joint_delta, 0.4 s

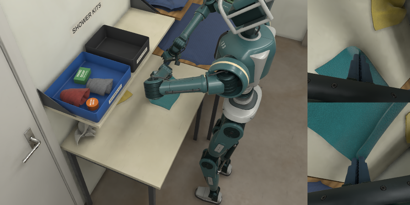R joints 82 35 -115 104 -130 56 -56, 484 -126 903, 39 6 -92, 54 79 28, 3. L joints 82 27 -116 103 -133 59 -40, 473 83 899, 41 -6 -91, 63 -70 33, 2. Torso joints 504. Base. Camera -87 1227 2255, 28 -59 -76, -91 -42 -1

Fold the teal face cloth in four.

R492515496542475517530501 L492508497538479520528501
